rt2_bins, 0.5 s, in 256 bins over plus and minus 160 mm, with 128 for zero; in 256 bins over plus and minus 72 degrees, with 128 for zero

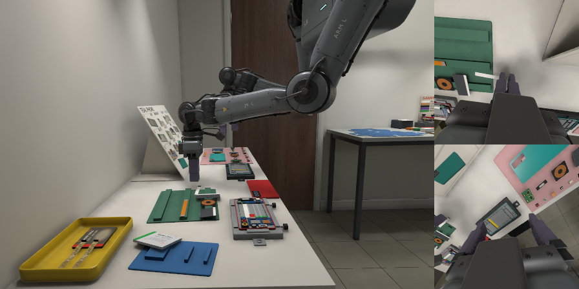R 329 -250 163, 0 -1 -100, -50 -87 1, 94. L 455 -16 34, 0 4 -100, -7 -100 -4, 8. Base. Camera 377 775 273, 0 -99 -17, -100 0 -3

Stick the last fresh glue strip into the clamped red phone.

0 128 128 128 128 128 128 0 121 128 121 128 128 128 231 128 128 128
